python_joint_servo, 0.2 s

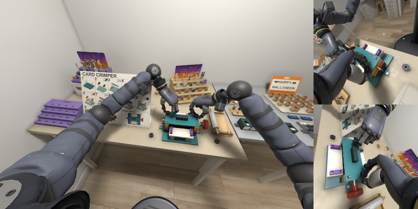R joints 58 33 -45 101 71 -83 -7, 545 -92 112, 0 -1 -100, 50 86 -1, 18, tips 15 30 124, 24 64 126, 6 62 124, -10 40 61, -21 40 56. L joints 66 22 -49 80 94 -97 -59, 528 57 113, 0 0 -100, 37 93 0, 23, tips 16 -27 124, 23 -65 124, 7 -65 125, -10 -40 65, -21 -39 58. Torso joints 653. Base. Camera 131 20 522, 72 18 -67, 25 -97 0
right.servo_j([1.018, 0.573, -0.783, 1.767, 1.239, -1.442, -0.127])
right.gripper.move(0.018)
right.move_thumb(0.015, 0.030, 0.124)
right.move_index(0.024, 0.064, 0.126)
right.move_middle(0.006, 0.062, 0.124)
right.move_ring(-0.010, 0.040, 0.061)
right.move_little(-0.021, 0.040, 0.056)
left.servo_j([1.149, 0.380, -0.850, 1.396, 1.647, -1.701, -1.022])
left.gripper.move(0.023)
left.move_thumb(0.016, -0.027, 0.124)
left.move_index(0.023, -0.065, 0.124)
left.move_middle(0.007, -0.065, 0.125)
left.move_ring(-0.010, -0.040, 0.065)
left.move_little(-0.021, -0.039, 0.058)
torso.move(0.653)
base.move(0.000, 0.000, 0.000)

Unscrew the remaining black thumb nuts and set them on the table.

right.servo_j([1.085, 0.504, -0.793, 1.537, 1.522, -1.557, -0.699])
right.gripper.move(0.003)
right.move_thumb(0.015, 0.034, 0.123)
right.move_index(0.023, 0.060, 0.125)
right.move_middle(0.006, 0.061, 0.124)
right.move_ring(-0.010, 0.040, 0.060)
right.move_little(-0.020, 0.040, 0.054)
left.servo_j([1.115, 0.423, -0.834, 1.486, 1.601, -1.626, -0.868])
left.gripper.move(0.026)
left.move_thumb(0.015, -0.027, 0.124)
left.move_index(0.023, -0.067, 0.124)
left.move_middle(0.007, -0.066, 0.125)
left.move_little(-0.021, -0.039, 0.059)
